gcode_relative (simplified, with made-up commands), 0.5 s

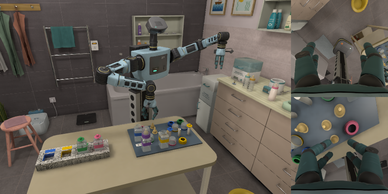R 321 -282 104, 0 -2 -100, -81 -59 1, 37, tips 18 -27 131, 19 27 131, -19 26 131, -19 -26 131. L 428 365 369, 0 0 -100, 52 -86 0, 112, tips 19 66 131, 19 -66 131, -19 -66 131, -19 66 131. Base. Camera 1119 -1019 757, -68 60 -42, 66 75 0

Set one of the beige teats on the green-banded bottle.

T1 G91 G1 X0.2 Y13.4 Z-38.2 A0.0 B0.0 C0.0 S37.5
